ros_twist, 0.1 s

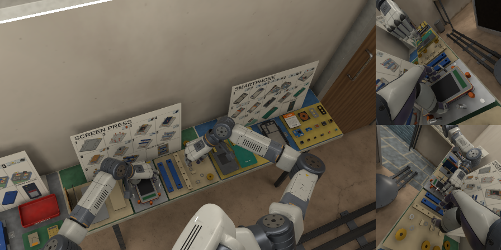R 477 -200 119, 0 0 -100, 0 100 0, 9, tips 15 29 124, 16 64 126, 6 43 74, -10 40 66, -21 40 59. L 504 4 39, 0 0 -100, 1 100 0, 69, tips 15 -4 124, 24 -87 125, 6 -88 125, -10 -42 56, -22 -42 51. Base. Camera -12 158 1404, 44 -27 -86, -40 -91 8

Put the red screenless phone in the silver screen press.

right_twist: {linear: {x: 0.000, y: 0.000, z: 0.000}, angular: {x: 0.00, y: 0.00, z: 0.00}}
right_gripper: {position: 0.010}
right_thumb: {thumb_x: 0.000, thumb_y: 0.000, thumb_z: 0.000}
right_index: {index_x: 0.000, index_y: 0.000, index_z: 0.000}
right_middle: {middle_x: 0.000, middle_y: 0.000, middle_z: 0.000}
right_ring: {ring_x: 0.000, ring_y: 0.000, ring_z: 0.000}
right_little: {little_x: 0.000, little_y: 0.000, little_z: 0.000}
left_twist: {linear: {x: -0.002, y: 0.000, z: -0.029}, angular: {x: 0.00, y: 0.00, z: 0.00}}
left_gripper: {position: 0.054}
left_thumb: {thumb_x: 0.000, thumb_y: 0.000, thumb_z: 0.000}
left_index: {index_x: 0.000, index_y: 0.000, index_z: 0.000}
left_middle: {middle_x: 0.000, middle_y: 0.000, middle_z: 0.000}
left_ring: {ring_x: 0.000, ring_y: 0.000, ring_z: 0.000}
left_little: {little_x: 0.000, little_y: 0.000, little_z: 0.000}
cmd_vel: {linear: {x: 0.000, y: 0.000}, angular: {z: 0.00}}
